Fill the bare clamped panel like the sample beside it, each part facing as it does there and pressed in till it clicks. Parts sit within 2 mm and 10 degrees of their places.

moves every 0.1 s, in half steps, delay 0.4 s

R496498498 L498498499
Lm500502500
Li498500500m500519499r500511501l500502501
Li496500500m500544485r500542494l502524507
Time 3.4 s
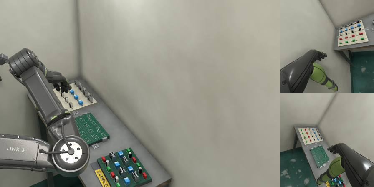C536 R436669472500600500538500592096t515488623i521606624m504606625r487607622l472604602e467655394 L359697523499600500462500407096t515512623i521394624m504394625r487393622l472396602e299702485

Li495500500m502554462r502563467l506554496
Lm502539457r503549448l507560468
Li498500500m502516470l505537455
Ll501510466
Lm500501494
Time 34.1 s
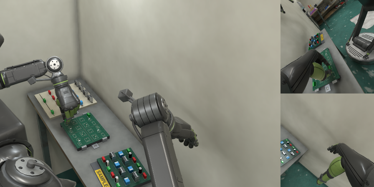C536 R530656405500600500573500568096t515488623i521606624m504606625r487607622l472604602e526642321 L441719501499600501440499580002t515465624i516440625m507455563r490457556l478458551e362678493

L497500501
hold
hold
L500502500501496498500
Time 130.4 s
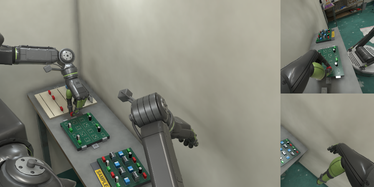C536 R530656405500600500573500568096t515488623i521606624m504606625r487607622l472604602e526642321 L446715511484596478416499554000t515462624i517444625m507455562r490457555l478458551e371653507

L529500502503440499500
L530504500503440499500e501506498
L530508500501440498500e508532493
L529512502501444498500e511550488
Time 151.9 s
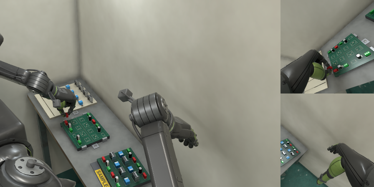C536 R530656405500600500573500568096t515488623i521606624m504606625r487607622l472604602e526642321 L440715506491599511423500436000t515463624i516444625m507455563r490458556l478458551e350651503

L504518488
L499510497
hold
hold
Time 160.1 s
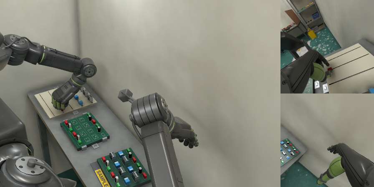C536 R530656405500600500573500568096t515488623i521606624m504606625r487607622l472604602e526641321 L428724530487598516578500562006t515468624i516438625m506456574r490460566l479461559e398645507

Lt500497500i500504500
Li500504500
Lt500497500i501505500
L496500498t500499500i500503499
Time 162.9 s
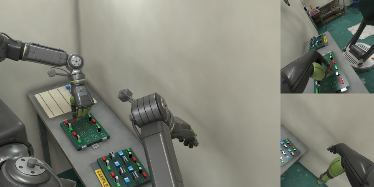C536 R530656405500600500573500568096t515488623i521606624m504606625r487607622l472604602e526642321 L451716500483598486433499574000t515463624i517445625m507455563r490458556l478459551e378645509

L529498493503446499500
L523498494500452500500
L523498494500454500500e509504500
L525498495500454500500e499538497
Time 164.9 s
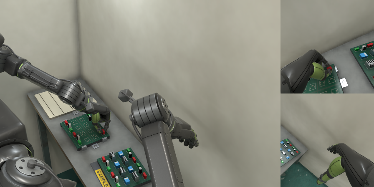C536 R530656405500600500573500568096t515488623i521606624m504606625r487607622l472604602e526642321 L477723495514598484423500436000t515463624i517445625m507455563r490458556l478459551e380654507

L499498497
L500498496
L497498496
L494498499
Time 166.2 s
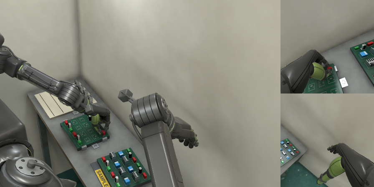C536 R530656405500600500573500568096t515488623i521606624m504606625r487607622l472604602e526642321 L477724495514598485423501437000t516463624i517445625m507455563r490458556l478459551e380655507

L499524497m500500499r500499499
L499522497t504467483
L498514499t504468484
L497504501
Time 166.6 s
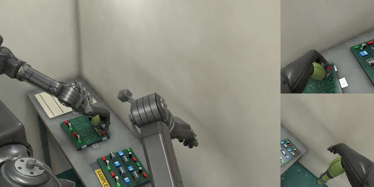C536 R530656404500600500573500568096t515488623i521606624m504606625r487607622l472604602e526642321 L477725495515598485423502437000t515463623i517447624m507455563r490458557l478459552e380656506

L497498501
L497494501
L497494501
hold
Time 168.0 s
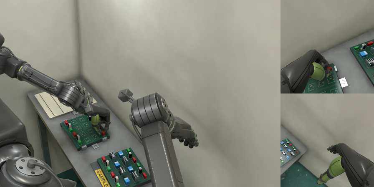C536 R530656405500600500573500568096t515488623i521606624m504606625r487607622l472604602e526642321 L477724495514598485423501437000t515465624i517444625m507455563r490457556l478459551e380656507

L497484501
L492470507
L485462519502502501500i499499500m500501503r500501502l501501502e486468509
L471470546504502505500i499497500m500501504r500501503l500501503
L455484571508502506500t500505501i499493501m500501508r500502506l501503504
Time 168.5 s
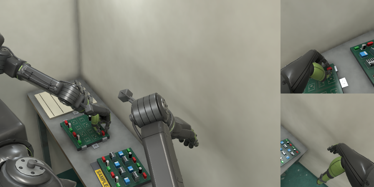C536 R530656405500600500573500568096t515488623i521606624m504606625r487607622l472604602e526642321 L477724495514598485423501437003t515466623i517443625m507455563r490457556l478459551e380655507

L442492591509502509500r500501504l501501505
L435496601509502509500i499496500r500499504
L434498606509502509500m500500502r500500502l500499503e457470500
L434500606510502510500i500499500m500500502r500500502l500500502e464472499
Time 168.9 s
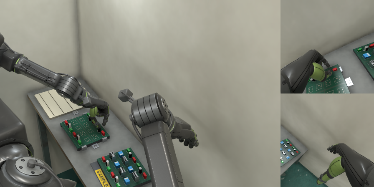C536 R530656405500600500573500568096t515488623i521606624m504606625r487607622l472604602e526642321 L474717500513598486422501438003t515466623i516442625m507456565r490458558l478460553e376650508

L439500601511502508500m499500502e470480497
L443504590510502507500m499500502r500501501l500500501e477488497
L457512568506502506500r500501501
L472518544504502505500m500500501r500501501
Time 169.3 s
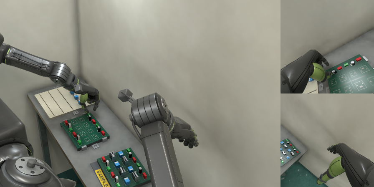C536 R530656405500600500573500568096t515488623i521606624m504606625r487607622l472604602e526642321 L460717522506600492421500439010t515471624i515436625m507456571r490458563l479461558e366644508

L486516518r500501501
L495508504
L498504499
hold
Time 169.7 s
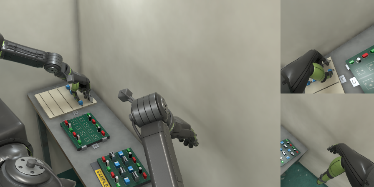C536 R530656405500600500573500568096t515488623i521606624m504606625r487607622l472604602e526642321 L448718541500600499420499440011t515471624i515435626m506456574r490459565l478461559e361641508

hold
hold
L502506496501502498500
L502514496503504499500
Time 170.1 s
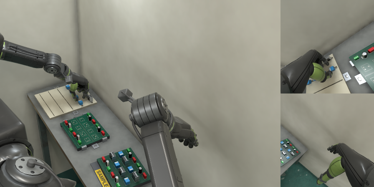C536 R530656405500600500573500568096t515488623i521606624m504606625r487607622l472604602e526642321 L446721544499600500420499440011t515471624i515435626m506457574r490460566l478461559e361642508

L499516497
L499512497
L499508497
Lt500495500i500506500
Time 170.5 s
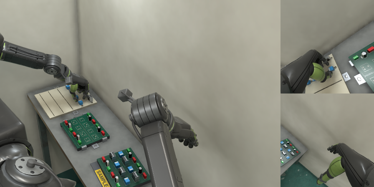C536 R530656405500600500573500568096t515488623i521606624m504606625r487607622l472604602e526642321 L447722544500600500419500441011t515471624i515435626m506457574r490460566l478461559e362642508

L500500500501498498500
L500498500501496498500t500495500i500507500
L499498497500496500500t501495500i501507500
Lt501496498i501505498
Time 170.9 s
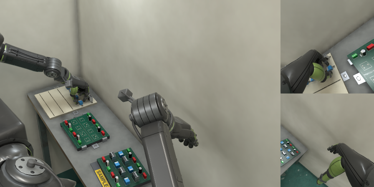C536 R530656405500600500573500568096t515488623i521606624m504606625r487607622l472604602e526642321 L447725544499600501419500442011t515471624i515435626m506457574r490460566l478461559e362643508

L499500497t501489496i502511495m500500497r500499498l501500498
Lt502483494i503516493r500500497
L498500499t502482494m500500497r500500497l501499497
Lm500500497r500500497
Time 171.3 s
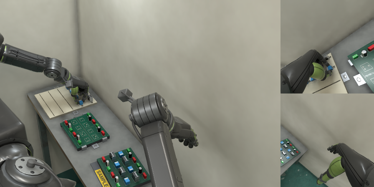C536 R530656405500600500573500568096t515488623i521606624m504606625r487607622l472604602e526642321 L447725544500600501420500440004t515467625i516441627m506456574r490460566l478461559e362644508

Li502516494m500500497r500500497l500500498
Lm500500497r500500497l500500498
L498498499m500500497r500500497l500500498
L498492499
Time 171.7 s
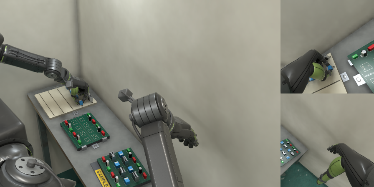C536 R530656405500600500573500568096t515488623i521606624m504606625r487607622l472604602e526642321 L447726544500600501420500440002t515466624i517442625m506456571r490460563l479460556e363644508

L499484497m500500497r500499497l500499498
L500468491
L501458478m500500497l500499498
L504464450m500499498r499499499
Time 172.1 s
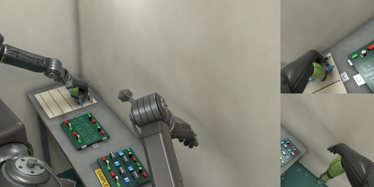C536 R530656405500600500573500568096t515488623i521606624m504606625r487607622l472604602e526642321 L447726544500600501420500440002t515466624i516442625m506456567r490460559l479460554e362644508

L507478422
L509490398e492500498
L509496385m500500499r500498499
L510500383497500501500
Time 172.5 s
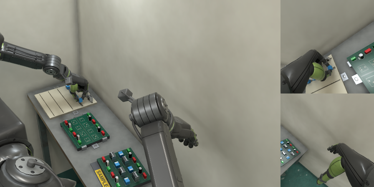C536 R530656405500600500573500568096t515488623i521606624m504606625r487607622l472604602e526642321 L447719541500600501420500440002t515466624i516442625m506456564r490459557l478459552e360642508

L509506394
L506514421
L504518450
L502516476
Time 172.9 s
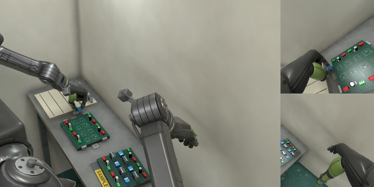C536 R530656405500600500573500568096t515488623i521606624m504606625r487607622l472604602e526642321 L449718518500600501420500440003t515466624i516442625m506455563r490457556l478458551e358642507

L500510491
L498504499
hold
hold
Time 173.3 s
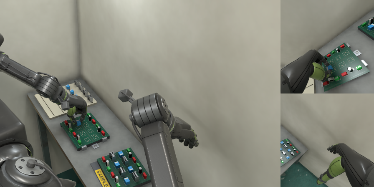C536 R530656405500600500573500568096t515488623i521606624m504606625r487607622l472604602e526642321 L451721503499600500420499440003t515466624i516442625m506455562r490457556l478458551e361647507

hold
L498502499
L499506497
L499506497
hold
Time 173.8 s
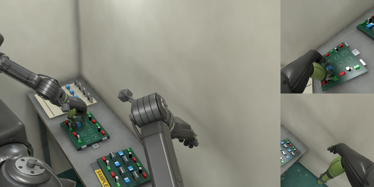C536 R530656405500600500573500568096t515488623i521606624m504606625r487607622l472604602e526642321 L451722503499600500420499440003t515466624i516442625m506455562r490457556l478458551e362648507

L498500499
L499500502
L500498500
L500498496
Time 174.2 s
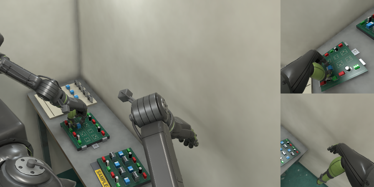C536 R530656405500600500573500568096t515488623i521606624m504606625r487607622l472604602e526642321 L451723503499600500420499440003t515466624i516442625m506455562r490457556l478458551e362648507

L497498496
hold
hold
L498500499
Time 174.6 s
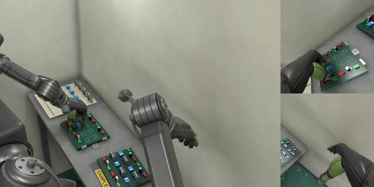C536 R530656405500600500573500568096t515488623i521606624m504606625r487607622l472604602e526642321 L451724503499600500420499440003t515466624i516442625m506455562r490457556l478458551e362648507

hold
hold
hold
L498512499t503472488i505527487m500500501r500500501e506502501
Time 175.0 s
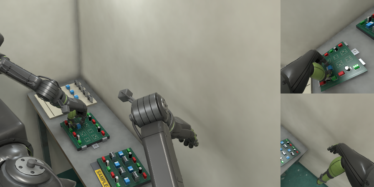C536 R530656405500600500573500568096t515488623i521606624m504606625r487607622l472604602e526642321 L451724503499600500420499440003t515466624i516442625m506455562r490457556l478458551e362649507

L498524499t506459477i509539475e509506500
L498532499t507456474i509541473
L496540498i509541472
L496538500t508457475r500500499
Lm500500499
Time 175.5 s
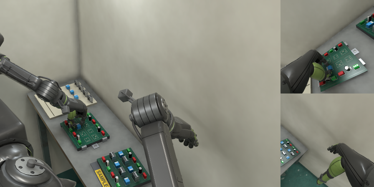C536 R530656405500600500573500568096t515488623i521606624m504606625r487607622l472604602e526642321 L451724503500600500420500440002t514466624i516442625m506455563r490457556l478458551e362649507

hold
L497534501
L497522501
L497508501
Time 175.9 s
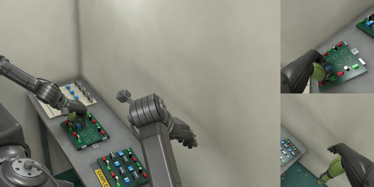C536 R529656404500600500573500568096t515488623i521606624m504606625r487607622l472604602e526642321 L451725503501600501420501440001t513465623i516443624m506455563r490457557l478458551e363649507

L497498501
L498492499
L498492499
L498492499
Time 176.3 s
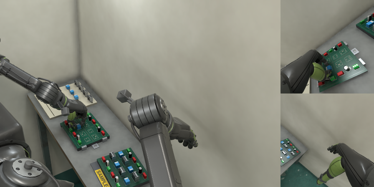C536 R530656404500600500573500568096t515488623i521606624m504606625r487607622l472604602e526642321 L451725503500600500420501440001t513465623i516443624m506455562r490457556l478459551e363649507

hold
hold
Lt505466483i507533482
Lt501488496i502512496
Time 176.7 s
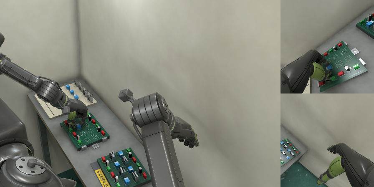C536 R530657405500600500573500568096t515488623i521606624m504606625r487607622l472604602e526642321 L451725503499600500420499440002t514466624i516443624m506455562r490457556l478459551e363649507

Lt500501500i500499500
Lt500503500i500497500
Lt500503500i500497500
hold
L498498499
L498494499t500502500i499500500m500500502r500500503l501502502
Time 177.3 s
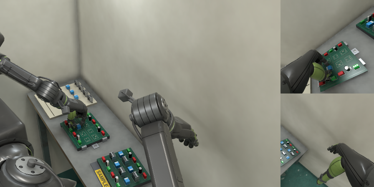C536 R530656405500600500573500568096t515488623i521606624m504606625r487607622l472604602e526642321 L451724503499600500420499440004t514467624i516441625m506455562r490457556l478459551e362649507

L497488501t501501500i499499500m500501507r500501504l501502506
L494478511500492500500m500501505r500504505
L489474526498482499500i500499500m500501507r500502505
L479482557497464496500i500499500m500500505r500499504l500500502
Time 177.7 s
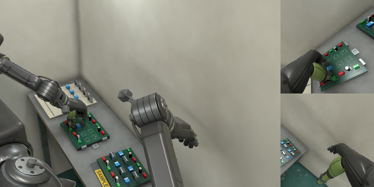C536 R530656405500600500573500568096t515488623i521606624m504606625r487607622l472604602e526642321 L451724503499600500420499440008t514469624i516438625m506455562r490457556l478459551e362648507

L468494585497446496500m500500505r500499503l500500502e485492499
L460498604497434496500e491492500
L458498613498428495500t500503500i499496500r500501501l500500502e500498500
L457500618498424495500r500501501e506504501
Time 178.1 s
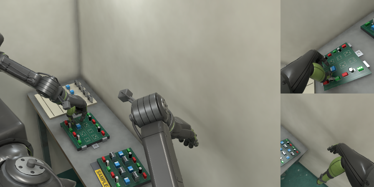C536 R530656405500600500573500568096t515488623i521606624m504606625r487607622l472604602e526642321 L450720506500600499424499435009t515471624i515437625m507457569r490460562l479461557e361647507

L457500618499424493500e514504503
L456498617501424494500i500499500
L458496616501424494500
L459500610503428495500
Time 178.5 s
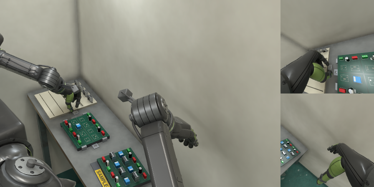C536 R530656405500600500573500568096t515488623i521606624m504606625r487607622l472604602e526642321 L442719527504600498462500408010t515471624i515435625m507457574r490459565l479461559e358645507

L464500601505434496500
L471504575504448497500
L481506549502466496500e539506503
L490506524503484499500
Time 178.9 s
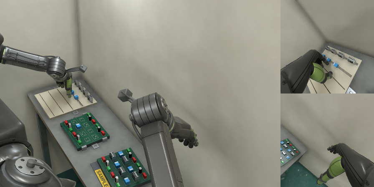C536 R530656405500600500573500568096t515488623i521606624m504606625r487607622l472604602e526642321 L433719553510599501519499402014t515473624i515433625m507456574r490460566l478461560e363647507

L498502508502494501500
hold
hold
hold
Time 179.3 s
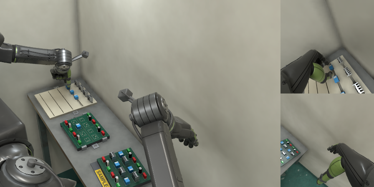C536 R530656405500600500573500568096t515488623i521606624m504606625r487607622l472604602e526642321 L427721571512599506555499417014t515473624i515433625m507456574r490460566l478461560e372649508

hold
hold
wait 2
L499506497501502498500
L501514498501504498500
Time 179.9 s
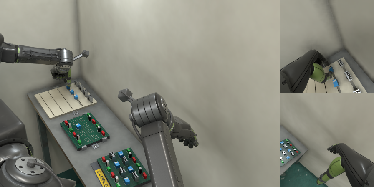C536 R530656405500600500573500568096t515488623i521606624m504606625r487607622l472604602e526642321 L427721572511599507557500418014t515473624i515433625m507456574r490460566l478461560e374650508

L501516498
L501512498
L499506497
L496502498t500496500i500504500
L496500498500498500500
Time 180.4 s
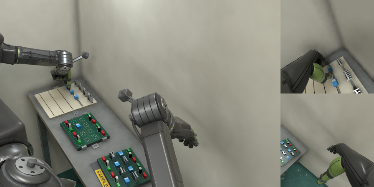C536 R530656405500600500573500568096t515488623i521606624m504606625r487607622l472604602e526642321 L427724572512599508556500417014t515473624i515433625m507456574r490460566l478461560e374650508

L498498499500496500500i500505500
L501498498500496500500t500497500i500505500
Li500505500
L499500497t500499500i500503499
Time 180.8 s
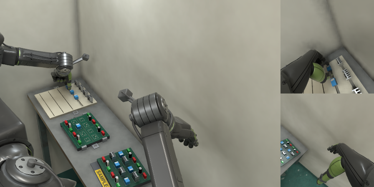C536 R530656405500600500573500568096t515488623i521606624m504606625r487607622l472604602e526642321 L427726572512599507556500417011t515471624i515434625m507457574r490460566l478461560e375652508

Lt501492498i501508497m500500499r500500499l500500498
Lt502486496i503514495m500500497r500500497l501500497
Lt502484495i503515495
Lt502483495i503515495m500500497r500500497l501499497
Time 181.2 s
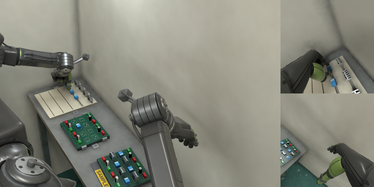C536 R530656405500600500573500568096t515488623i521606624m504606625r487607622l472604602e526642321 L427726572512599508558500418007t515470624i515438626m507457574r490460566l478461560e375652508

Lm500500497r500500497
Lm500500497l500500498
L500492500i501516494m500500497r500500497l500500498
L500484500
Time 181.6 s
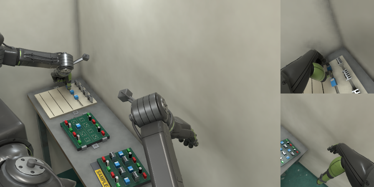C536 R530656405500600500573500568096t515488623i521606624m504606625r487607622l472604602e526642321 L427726572512599508558500418005t515468624i517440625m507456571r490460563l479461557e375652508

L500470496501506498500m500500497r500499497l500499498
L501460489500516500500
L506466476500536500500m500500497l500499498
L514478465500556500500m500499498r499499499
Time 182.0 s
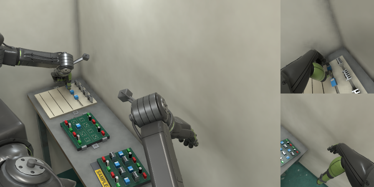C536 R530656405500600500573500568096t515488623i521606624m504606625r487607622l472604602e526642321 L427725572512599508558500418005t515468624i516440625m507456567r491460559l479460554e375652508

L518490453500572500500e440482493
L522496446501584498500e443480492
L524498442499592497500r500499499e444478490
L524498442498592499500
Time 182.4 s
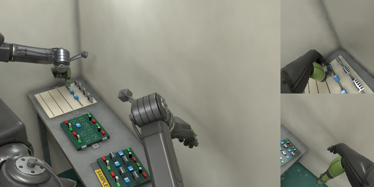C536 R530656405500600500573500568096t515488623i521606624m504606625r487607622l472604602e526642321 L428719568513599505541500409005t515468624i516440625m507456564r491459557l478459552e369648508

L524498447500586500500
L525498450501580498500
L523498453499574497500e499484502
L520496458498568499500
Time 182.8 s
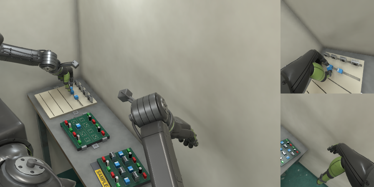C536 R530657405500600500573500568096t515488623i521606624m504606625r487607622l472604602e526642321 L434718557514599497478500402006t515468624i516440625m507455563r490458556l478459551e356644506

L518496462500564500500
L518498458500566500500
L521496457501568498500
L522496455499570497500e524536502
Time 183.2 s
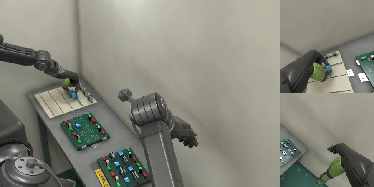C536 R530656405500600500573500568096t515488623i521606624m504606625r487607622l472604602e526642321 L439718546510599490428500431006t515468624i516440625m507455563r490458556l478459551e352641505

L523498449498578499500
L524498442500588500500
L527496442501592498500
L527498442500592500500
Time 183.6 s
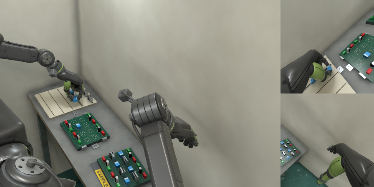C536 R530656405500600500573500568096t515488623i521606624m504606625r487607622l472604602e526642321 L443718538504599487404500473006t515468624i516440625m507455563r490458556l478459551e355642506

L526500443502588501500
L522502450503578499500e580506502
L514512462500558500500
L508516477500536500500
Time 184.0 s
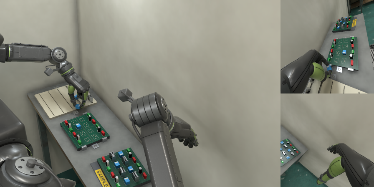C536 R530656405500600500573500568096t515488623i521606624m504606625r487607622l472604602e526642321 L448718526495599487407500537006t515468624i516440625m507455563r490458556l478459551e366650507

L502516488500518500500
L499510497
L498504499
hold
